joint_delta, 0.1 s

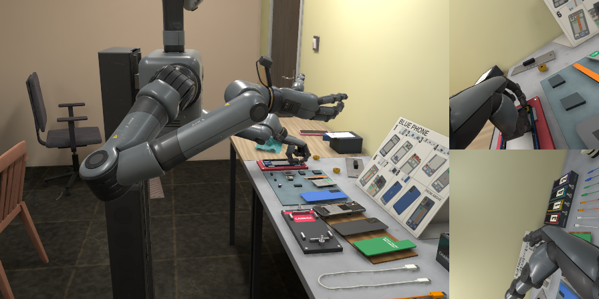R joints -36 50 43 143 -98 32 -72, 433 -251 432, 61 77 17, 76 -51 -42, 96, tips 17 -13 122, 29 106 123, 6 107 125, -18 107 121. L joints -9 48 -20 111 5 -49 58, 528 350 18, 17 -3 -98, -95 -26 -16, 0, tips 17 -35 107, 25 -56 109, 6 -44 66, -13 -41 59. Torso joints 728. Base. Camera 160 -1278 610, 3 95 -31, 100 -3 1

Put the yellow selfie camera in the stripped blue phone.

Lt500501500i500499500m500500500r500500500
